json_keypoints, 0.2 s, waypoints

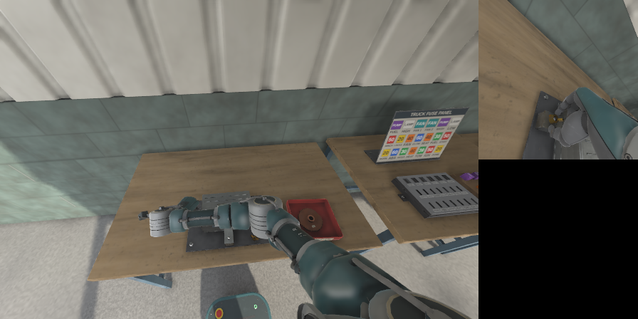R 469 152 886, 2 -15 -99, 95 -29 6, 12, tips 16 27 124, 15 64 125, 6 45 63, -10 43 56, -22 41 51. Base. Head -8 47. Camera 133 -12 1569, 67 -10 -73, -14 -99 0
{"arm": {"points": [466.7, 169.9, 1004.5, 453.5, 156.7, 884.9, 484.3, 147.3, 886.9], "thumb": [15.8, 27.4, 124.1], "index": [15.0, 64.5, 125.2], "middle": [6.5, 44.8, 63.4], "ring": [-9.9, 42.5, 56.4], "little": [-22.0, 41.5, 51.0]}, "base": [0.0, 0.0, 0.000], "head": [-0.141, 0.819]}

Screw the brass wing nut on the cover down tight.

{"arm": {"points": [464.8, 168.0, 1005.9, 436.2, 156.1, 887.4, 482.7, 142.0, 887.6], "thumb": [15.8, 16.3, 124.0], "index": [15.4, 76.0, 125.4], "middle": [6.5, 43.8, 70.4], "ring": [-9.9, 40.5, 63.4], "little": [-21.0, 39.5, 57.0]}, "base": [0.0, -0.1, -0.001], "head": [-0.130, 0.817]}
